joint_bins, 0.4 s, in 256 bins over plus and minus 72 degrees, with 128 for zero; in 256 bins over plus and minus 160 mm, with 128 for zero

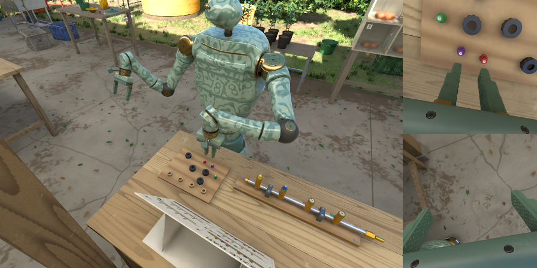R joints 23 19 44 118 132 165 77, 409 -501 142, 48 0 -88, 0 -100 0, 110. L joints 68 39 -70 113 111 -123 117, 433 162 93, 0 0 -100, 11 -99 0, 25. Torso joints 311. Base. Camera 967 521 791, -59 -45 -67, -60 80 0

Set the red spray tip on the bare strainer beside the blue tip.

128 128 128 128 128 128 128 255 123 120 128 123 120 129 128 58 128 128 128 128
